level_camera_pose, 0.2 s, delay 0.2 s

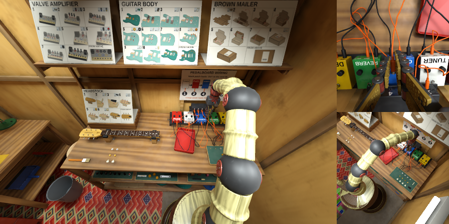R 334 705 669, -1 100 -4, -100 -1 3, 9. Base. Camera 901, 0 71 70, 100 0 0
R584676417499600496400499503009 B500500500

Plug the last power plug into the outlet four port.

R587682428500600497400500502000
